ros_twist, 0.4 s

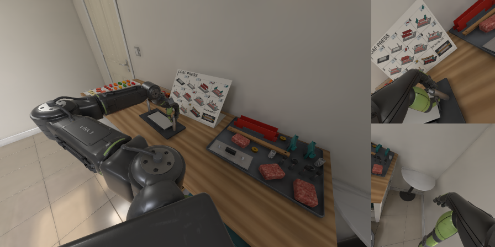R 278 -286 365, 0 0 -100, 100 0 0, 96, tips 15 -12 123, 21 106 124, 4 106 125, -13 107 122, -28 104 102. L 167 644 98, -1 0 -100, -85 -53 1, 8, tips 16 -35 124, 24 -61 125, 6 -56 124, -10 -43 56, -22 -42 51. Base. Head 71 37. Camera 47 82 499, 26 75 -60, 94 -33 0

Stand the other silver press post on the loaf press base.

right_twist: {linear: {x: 0.000, y: 0.000, z: 0.000}, angular: {x: 0.00, y: 0.00, z: 0.00}}
right_gripper: {position: 0.096}
right_thumb: {thumb_x: 0.000, thumb_y: 0.000, thumb_z: 0.000}
right_index: {index_x: 0.000, index_y: 0.000, index_z: 0.000}
right_middle: {middle_x: 0.000, middle_y: 0.000, middle_z: 0.000}
right_ring: {ring_x: 0.000, ring_y: 0.000, ring_z: 0.000}
right_little: {little_x: 0.000, little_y: 0.000, little_z: 0.000}
left_twist: {linear: {x: 0.003, y: 0.002, z: -0.004}, angular: {x: -0.02, y: 0.04, z: -1.70}}
left_gripper: {position: 0.000}
left_thumb: {thumb_x: 0.000, thumb_y: 0.000, thumb_z: 0.000}
left_index: {index_x: 0.000, index_y: 0.000, index_z: 0.000}
left_middle: {middle_x: 0.000, middle_y: 0.000, middle_z: 0.000}
left_ring: {ring_x: 0.000, ring_y: 0.000, ring_z: 0.000}
left_little: {little_x: 0.000, little_y: 0.000, little_z: 0.000}
cmd_vel: {linear: {x: 0.000, y: 0.000}, angular: {z: 0.000}}
head: {pan: 0.00, tilt: 0.00}
